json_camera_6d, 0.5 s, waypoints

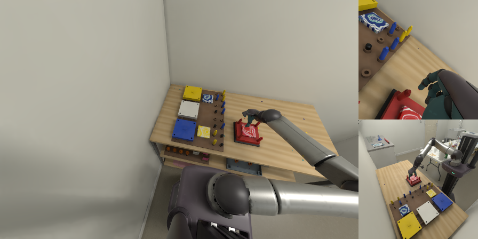R 452 8 811, 0 56 83, 22 -81 54, 46, tips 15 5 122, 15 90 124, 6 44 74, -10 40 66, -21 39 60. Base. Camera 800, 0 -55 -83
{"arm": {"position": [0.452, 0.008, 0.811], "rotation": [-0.975, -0.186, 0.122, 0.222, -0.810, 0.542], "gripper": 0.046, "thumb": [0.015, 0.005, 0.122], "index": [0.015, 0.090, 0.124], "middle": [0.006, 0.044, 0.074], "ring": [-0.010, 0.040, 0.066], "little": [-0.021, 0.039, 0.060]}, "base": [0.000, 0.000, 0.000]}

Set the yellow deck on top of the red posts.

{"arm": {"position": [0.358, -0.074, 0.869], "rotation": [-0.974, -0.187, 0.127, 0.226, -0.810, 0.541], "gripper": 0.024, "thumb": [0.017, 0.022, 0.107], "index": [0.016, 0.075, 0.109], "middle": [0.006, 0.044, 0.074], "ring": [-0.010, 0.040, 0.066], "little": [-0.021, 0.039, 0.060]}, "base": [0.000, 0.000, 0.000]}
